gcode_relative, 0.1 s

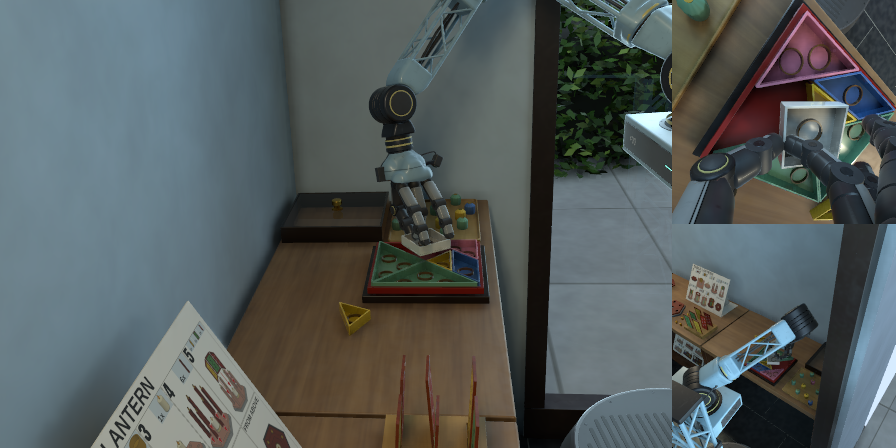R 641 -57 890, -11 22 -97, -43 87 24, 0, tips 0 -12 175, 30 94 176, 0 8 178, -30 95 176. Base. Camera 762 1536 1551, 3 -93 -37, -100 0 -6

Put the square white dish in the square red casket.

G91 G1 X-0.3 Y-6.5 Z-1.8 A0.1 B0.0 C3.0 S0.0
